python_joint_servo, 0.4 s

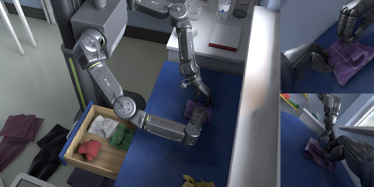R joints 55 35 -55 46 135 -77 -98, 589 -192 136, 6 57 -82, 9 81 57, 0, tips 14 38 102, 18 49 106, 4 45 104, -11 42 102, -24 44 92. L joints 85 1 -110 71 53 -52 86, 591 -108 124, -2 -13 -99, -99 11 0, 29, tips 13 -18 105, 18 -60 105, 3 -60 105, -11 -60 102, -23 -62 92. Torso joints 566. Base. Camera 606 -992 1217, -23 60 -77, 95 32 -3
right.servo_j([0.957, 0.616, -0.961, 0.796, 2.358, -1.340, -1.703])
right.gripper.move(0.000)
right.move_thumb(0.014, 0.038, 0.102)
right.move_index(0.018, 0.049, 0.106)
right.move_middle(0.004, 0.045, 0.104)
right.move_ring(-0.011, 0.042, 0.102)
right.move_little(-0.024, 0.044, 0.092)
left.servo_j([1.487, 0.014, -1.916, 1.231, 0.930, -0.911, 1.507])
left.gripper.move(0.029)
left.move_thumb(0.013, -0.018, 0.105)
left.move_index(0.018, -0.060, 0.105)
left.move_middle(0.003, -0.060, 0.105)
left.move_ring(-0.011, -0.060, 0.102)
left.move_little(-0.023, -0.062, 0.092)
torso.move(0.566)
base.move(0.000, 0.000, 0.000)

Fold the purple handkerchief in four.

right.servo_j([0.979, 0.648, -0.994, 0.872, 2.304, -1.301, -1.636])
right.gripper.move(0.012)
right.move_thumb(0.013, 0.022, 0.104)
right.move_index(0.018, 0.061, 0.106)
right.move_middle(0.003, 0.060, 0.106)
right.move_ring(-0.011, 0.060, 0.103)
right.move_little(-0.026, 0.061, 0.094)
left.servo_j([1.484, 0.011, -1.916, 1.226, 0.928, -0.910, 1.507])
left.gripper.move(0.030)
left.move_middle(0.003, -0.061, 0.106)
left.move_ring(-0.010, -0.060, 0.102)
left.move_little(-0.023, -0.062, 0.091)
